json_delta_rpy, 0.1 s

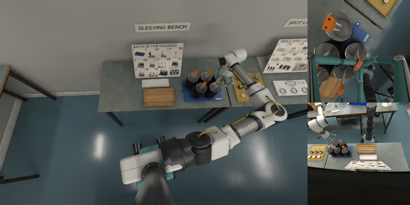R 410 -615 196, -13 3 -99, -97 19 13, 11, tips 0 -13 162, 5 10 164, -6 10 164. Base. Camera 33 -24 1159, 35 -8 -93, -24 -97 0

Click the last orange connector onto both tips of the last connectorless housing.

{"arm": {"grip": 0.09, "thumb": {"thumb_x": 0.0, "thumb_y": -2.3, "thumb_z": -0.1}, "index": {"index_x": 1.4, "index_y": 0.2, "index_z": -0.1}, "middle": {"middle_x": -1.7, "middle_y": 0.2, "middle_z": 0.0}}}
